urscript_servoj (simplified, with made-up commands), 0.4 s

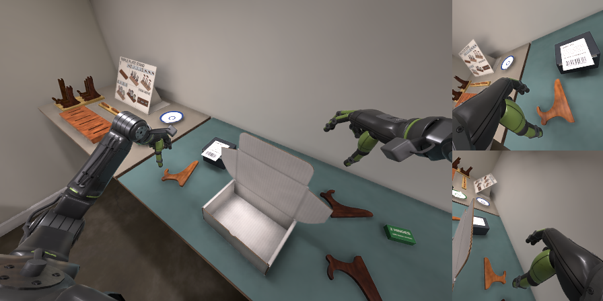R joints 77 54 -58 119 62 -59 34, 520 -129 314, 34 22 -91, 78 48 41, 85, tips 15 -4 124, 23 94 126, 6 98 125, -10 40 66, -22 39 60. L joints 24 48 -3 106 36 -90 28, 500 412 135, -1 0 -100, -96 -30 1, 85, tips 15 4 124, 23 -94 126, 6 -98 125, -10 -40 67, -21 -38 60. Torso joints 464. Base. Camera 103 28 591, 71 24 -66, 32 -95 0
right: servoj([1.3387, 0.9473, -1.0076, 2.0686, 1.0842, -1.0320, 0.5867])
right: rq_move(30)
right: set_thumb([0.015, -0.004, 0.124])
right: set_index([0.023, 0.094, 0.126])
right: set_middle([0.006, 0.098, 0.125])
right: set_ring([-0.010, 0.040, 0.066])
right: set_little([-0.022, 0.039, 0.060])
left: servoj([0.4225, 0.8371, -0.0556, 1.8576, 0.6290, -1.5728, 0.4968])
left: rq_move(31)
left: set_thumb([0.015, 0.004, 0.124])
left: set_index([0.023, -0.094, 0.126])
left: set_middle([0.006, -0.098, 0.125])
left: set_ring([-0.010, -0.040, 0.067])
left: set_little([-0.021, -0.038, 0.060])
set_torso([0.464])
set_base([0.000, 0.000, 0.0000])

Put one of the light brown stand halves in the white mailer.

right: rq_move(111)
right: set_thumb([0.015, 0.011, 0.124])
right: set_index([0.024, 0.083, 0.126])
right: set_middle([0.006, 0.084, 0.125])
right: set_little([-0.021, 0.039, 0.060])
left: servoj([0.3001, 0.7976, -0.0648, 1.8186, 0.5536, -1.4273, 0.5005])
left: rq_move(127)
left: set_thumb([0.015, -0.017, 0.124])
left: set_index([0.024, -0.076, 0.126])
left: set_middle([0.006, -0.078, 0.125])
set_base([0.000, 0.000, -0.0003])
